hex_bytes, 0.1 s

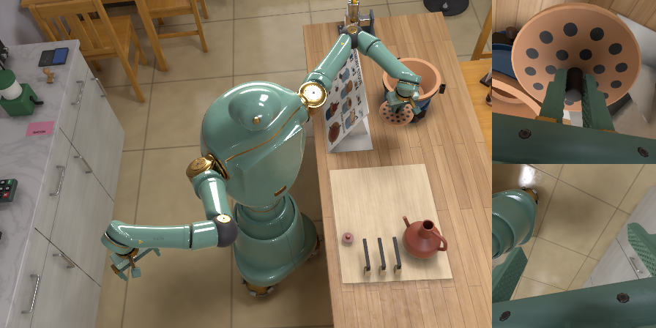R -492 1388 554, 0 100 0, -78 0 -62, 110. L 416 1587 1239, -3 98 20, -98 0 -18, 17. Base. Camera 1821, -10 84 54, 99 12 0

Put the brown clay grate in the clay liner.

8008008008008008000006E47317D3800800800FFF800800800
